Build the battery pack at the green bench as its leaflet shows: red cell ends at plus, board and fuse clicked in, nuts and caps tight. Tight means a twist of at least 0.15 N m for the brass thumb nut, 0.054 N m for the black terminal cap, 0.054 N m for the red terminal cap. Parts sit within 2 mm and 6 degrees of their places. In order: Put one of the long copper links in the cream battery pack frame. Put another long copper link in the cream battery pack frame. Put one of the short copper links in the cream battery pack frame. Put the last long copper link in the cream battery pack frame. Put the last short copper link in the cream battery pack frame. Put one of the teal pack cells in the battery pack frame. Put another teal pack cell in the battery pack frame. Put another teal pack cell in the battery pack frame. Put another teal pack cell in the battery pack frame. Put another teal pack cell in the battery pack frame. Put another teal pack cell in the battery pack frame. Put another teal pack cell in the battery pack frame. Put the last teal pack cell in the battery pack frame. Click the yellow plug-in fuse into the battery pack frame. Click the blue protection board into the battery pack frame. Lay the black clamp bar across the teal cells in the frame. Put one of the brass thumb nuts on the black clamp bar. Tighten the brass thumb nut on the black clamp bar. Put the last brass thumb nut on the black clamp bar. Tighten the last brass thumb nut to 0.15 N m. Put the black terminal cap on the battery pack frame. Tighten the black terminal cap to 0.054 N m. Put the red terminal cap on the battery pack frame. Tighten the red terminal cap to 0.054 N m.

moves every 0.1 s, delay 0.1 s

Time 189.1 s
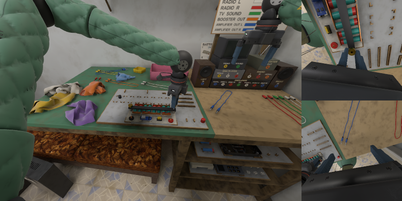C535 R606538375500600500598500480110e673537284 L527587362500600500549500587022e409487355

hold
L499501499
hold
hold
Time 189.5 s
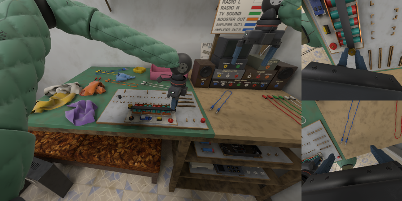C535 R605538375500600500598500480110e673537284 L527589362500600500550500587022e409487355

L498500499500524500500e499514508
L498500499500547500500
L498500499500557500500e494527514
L498499499500558500500
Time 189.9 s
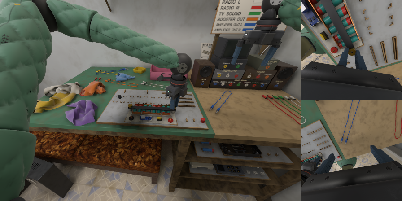C535 R605538375500600500598500480110e673537284 L527589362500600500581500559022e406493358

L498500498500560500500e496526512
L498500498500559500500
L498499498500559500500e497524510
L498499499500559500500
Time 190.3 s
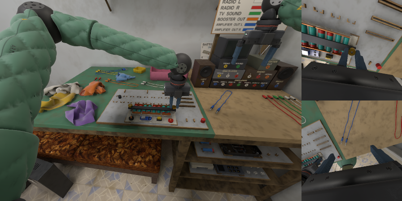C535 R605538375500600500598500480110e673537284 L527589362500600501599500488022e404500360

L498499499500559501500e499523510
L498499499500558501500
L498499499500559501500e500521508
L498499499500558500500
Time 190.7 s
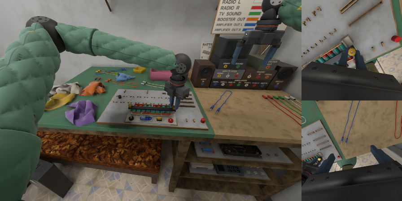C535 R605538375500600500598500480110e673537284 L526589362500600501546500411022e402510364

L498499500500557500500e500518506
L498499500500557500500
L498499499500555501500e502519507
L499499499500554501500e503516506
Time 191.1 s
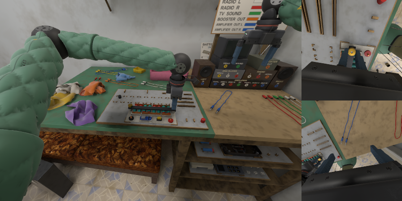C535 R605538375500600500598500480110e673536284 L526589362501600500465500406022e401517366

L499499499500555500500
L499499499500556500500e502519506
L499499499500555500500
L499499499500556500500e503516505
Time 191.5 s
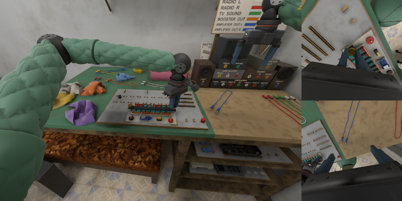C535 R605538375500600500598500480110e673537284 L526589362500600500408500460022e401523368

L499499499500556500500
L499499499501554500500e503514504
L499499499500556500500
L499499499500555500500e503512503
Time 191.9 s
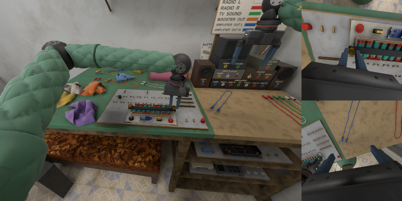C535 R605538375500600500598500480110e673537284 L527589362500600500405500530022e401527368

L499499499500555500500
L499499498500554500500e503512503
L499499498500546500515
L499499499500527500511
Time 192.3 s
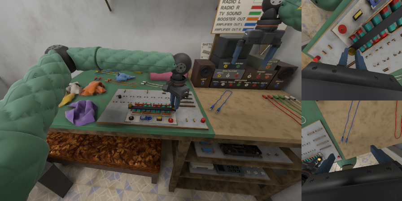C535 R605538375500600500598500480110e673536284 L527589362500600500464500593022e401531369

hold
L499499499
L499499499500491500500
L499499499500469500500
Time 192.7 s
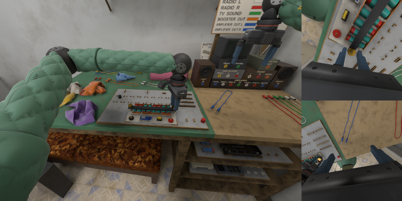C535 R606538375500600500598500480110e673537284 L527589362500600500477500597033e401532370

L499498500500450500500e502492499
L499498500500444500500
L499498500501443500500e502491499
L498499499500442500500
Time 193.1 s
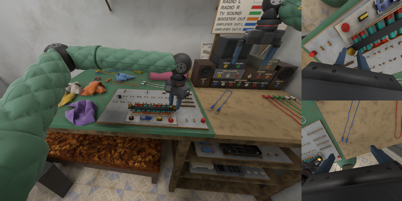C535 R606538375500600500598500480110e673536284 L527589362500600500419500559033e401527369

L498498499500443500500e502491499
L498499499500442500500
L498499499500442500500e503489498
L499499499500442500500
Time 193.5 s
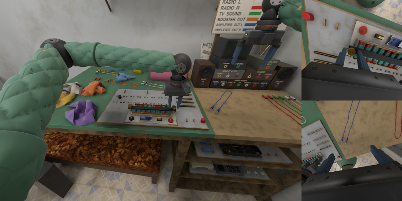C535 R606538375500600500598500480110e673537284 L526589362500600500401500490033e401524368

L499497499500443500500e503490498
L499498499500443500500
L498498499501442500500e503489498
L498499499500442500500e504489498
